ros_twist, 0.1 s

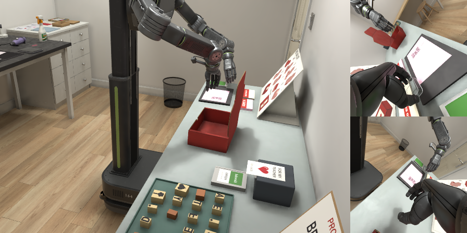R 402 -217 937, 0 -14 -99, 0 99 -14, 40, tips 13 13 104, 18 65 105, 3 66 105, -11 66 102, -23 68 91. L 464 138 868, 27 3 -96, -11 99 0, 36, tips 13 -14 104, 18 -62 105, 3 -62 105, -10 -59 102, -23 -58 92. Base. Camera 582 -1545 1430, -22 87 -44, 96 26 5

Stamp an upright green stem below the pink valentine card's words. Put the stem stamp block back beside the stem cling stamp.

right_twist: {linear: {x: 0.000, y: 0.000, z: 0.000}, angular: {x: 0.00, y: 0.00, z: 0.00}}
right_gripper: {position: 0.041}
right_thumb: {thumb_x: 0.000, thumb_y: 0.000, thumb_z: 0.000}
right_index: {index_x: 0.000, index_y: 0.000, index_z: 0.000}
right_middle: {middle_x: 0.000, middle_y: 0.000, middle_z: 0.000}
right_ring: {ring_x: 0.000, ring_y: 0.000, ring_z: 0.000}
right_little: {little_x: 0.000, little_y: 0.000, little_z: 0.000}
left_twist: {linear: {x: 0.122, y: 0.184, z: -0.001}, angular: {x: 0.08, y: -0.01, z: 0.15}}
left_gripper: {position: 0.021}
left_thumb: {thumb_x: 0.000, thumb_y: 0.000, thumb_z: 0.000}
left_index: {index_x: 0.000, index_y: 0.000, index_z: 0.000}
left_middle: {middle_x: 0.000, middle_y: 0.000, middle_z: 0.000}
left_ring: {ring_x: 0.000, ring_y: 0.000, ring_z: 0.000}
left_little: {little_x: 0.000, little_y: 0.000, little_z: 0.000}
cmd_vel: {linear: {x: 0.000, y: 0.000}, angular: {z: 0.00}}
